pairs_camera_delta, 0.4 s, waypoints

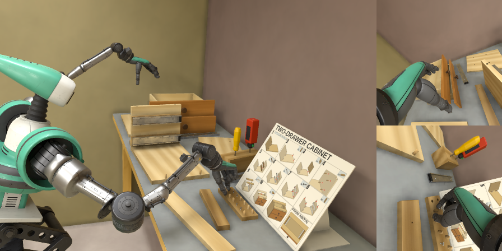R 143 239 1328, 27 94 19, 47 -30 83, 7, tips 15 31 125, 16 62 126, 6 44 75, -10 40 66, -21 39 59. L -210 -239 1840, 25 93 28, -83 36 -43, 96, tips 15 12 123, 21 -106 124, 4 -106 125, -13 -107 122, -28 -104 102. Base. Camera 646, 5 -95 -30

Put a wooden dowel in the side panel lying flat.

R: position x=+0 y=+0 z=+0 grip=-7 thumb thumb_x=+0 thumb_y=+8 thumb_z=+0 index index_x=+1 index_y=-9 index_z=+0 middle middle_x=+0 middle_y=+0 middle_z=+0 ring ring_x=+0 ring_y=+0 ring_z=-1 little little_x=+0 little_y=+0 little_z=+0 | L: position x=+0 y=+0 z=+0
